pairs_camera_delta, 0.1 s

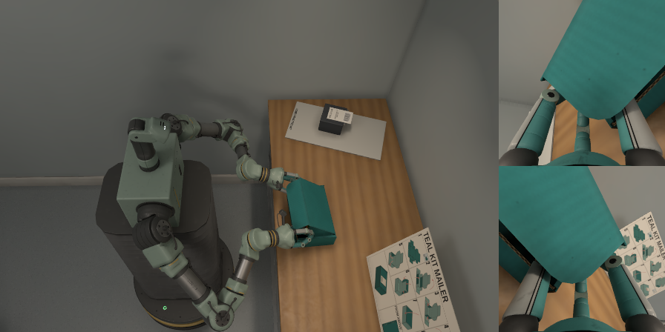R 234 259 1521, 92 -5 40, 37 49 -79, 0, tips 0 -10 146, 1 6 144, -7 2 147. L 216 79 1643, 95 26 19, -22 95 -23, 0, tips 0 11 145, 1 -5 143, -7 -1 147. Base. Camera 2356, 0 -57 -82

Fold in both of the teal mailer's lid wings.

R: position x=+0 y=+0 z=+1 rotation rx=+0.1 ry=-0.3 rz=+0.0 thumb thumb_x=+0 thumb_y=-2 thumb_z=+0 index index_x=+0 index_y=+1 index_z=+0 middle middle_x=+0 middle_y=+0 middle_z=+0 | L: position x=+0 y=+2 z=+2 rotation rx=+0.3 ry=-0.3 rz=+0.4 thumb thumb_x=+0 thumb_y=+2 thumb_z=+0 index index_x=+0 index_y=-1 index_z=+0 middle middle_x=+0 middle_y=-1 middle_z=+0 | base forward=+0 left=+0 turn_left=+0.0
